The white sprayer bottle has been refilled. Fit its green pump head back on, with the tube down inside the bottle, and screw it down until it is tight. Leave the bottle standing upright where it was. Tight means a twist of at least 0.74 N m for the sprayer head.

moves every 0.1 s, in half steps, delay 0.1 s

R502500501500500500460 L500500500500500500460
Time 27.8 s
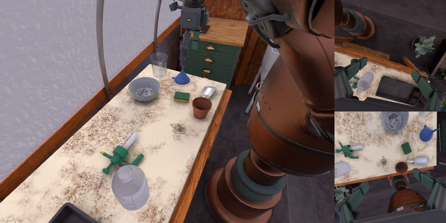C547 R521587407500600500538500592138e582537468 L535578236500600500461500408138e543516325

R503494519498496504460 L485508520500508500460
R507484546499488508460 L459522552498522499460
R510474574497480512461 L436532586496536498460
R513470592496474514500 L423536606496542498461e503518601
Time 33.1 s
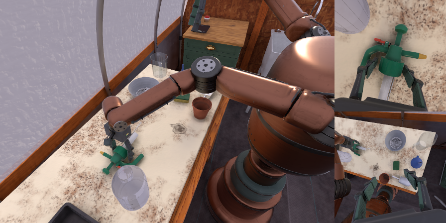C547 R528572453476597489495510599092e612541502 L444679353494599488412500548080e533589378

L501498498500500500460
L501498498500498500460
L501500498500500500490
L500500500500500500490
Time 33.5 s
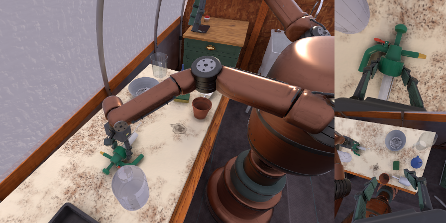C547 R528572453476597489495510599092e612541502 L444679353494599488412500547064e533589378

L500500500500500500490
L502494501
L503470503
L506442507499500502500
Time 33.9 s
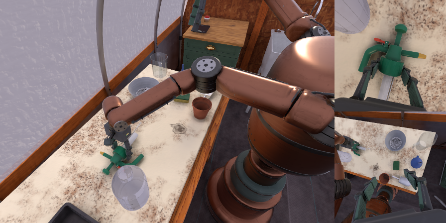C547 R528572453476597489495510599092e612541502 L445679353494599488412500547064e533588378

L503414508491504511500
L504400506482506523500
L503396503472506531500
L503394499466504534500
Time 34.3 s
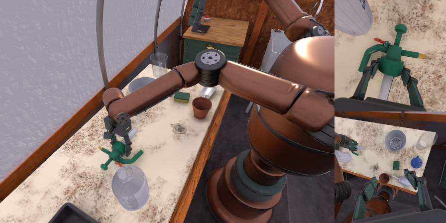C547 R528572453477597489495510599092e612541502 L445667354486598484413496549064e541582386

L503396497464502535500
L502396496463502532500e581500564
L502398496461502531500e578506557
L502398494459500531500e573510548
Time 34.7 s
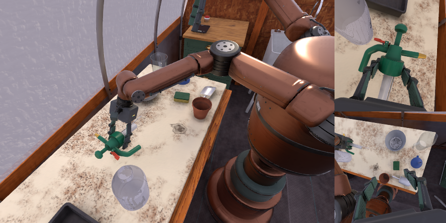C547 R528572453477597489495511599092e612542502 L445650354468589467415489552064e555582397

L503396493460500529500e567498541
Re502498501 L505396487458500528500e560462532
Re500500500 L506398485459504526500e555434523
L504396484457506525500e550420516
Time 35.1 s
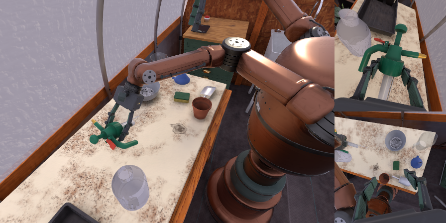C547 R528572453477597489495510599092e612541502 L446635352455573449417487555064e565578403

L506396485459510524500e547420511
L510398482459512524500e546428509
L508400480460516522500e547434507
L507400477461522521500e548438505
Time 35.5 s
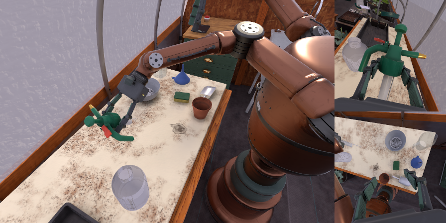C547 R528572453477597489495510599092e612541502 L447618350442553437422489562064e573566405

L510400472464526519500e546440504
L512404466468532519500
L514404462473534519500
L513408458478538517500
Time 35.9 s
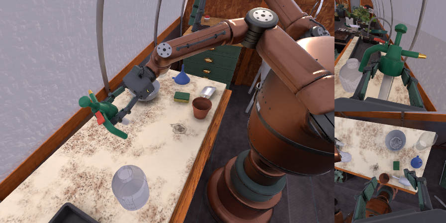C547 R528572453476597489495510599092e612541502 L448603345428533439434494575064e580556405

L516412450480540516500
L519416443485542515500
L524424437489544517500
L527432431491546516500e481384421
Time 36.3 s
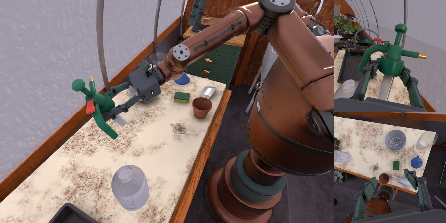C547 R528572453477597489495511599092e612541502 L450589337413519454452497588064e583539398

L529444425493546517500e464410424
L529454421495546517500e444446433
L531466415499546519500e419476440
L532476414499546519500
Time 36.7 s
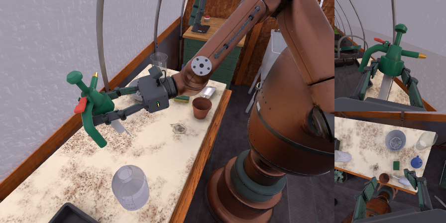C547 R528572453476596488495511599092e612541502 L454580325403509477476498597064e575527387

L533486416500544522500
L530494424499542523500
L524500437497540527500
L519502449495538528500
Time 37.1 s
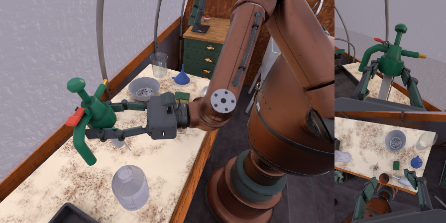C547 R528572453476596489495511599092e612541502 L459578313400499501501496600064e556527373

L513502464494530524500
L510500476495518517500
L505498487
hold
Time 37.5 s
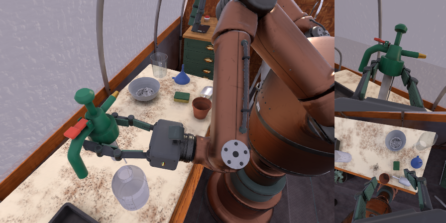C547 R528572453476597489495510599092e612541502 L461578307402487517517499599064e542531362

hold
hold
hold
L498516499498500499500
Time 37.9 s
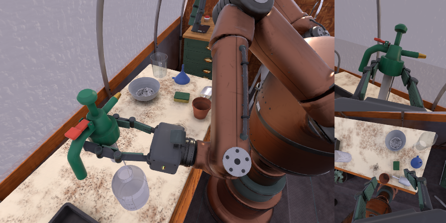C547 R528572453476597489495510599092e612541502 L462578306402486517517500599064e542531361

L500534500497500497500
L500554500
L502568501
L504580502
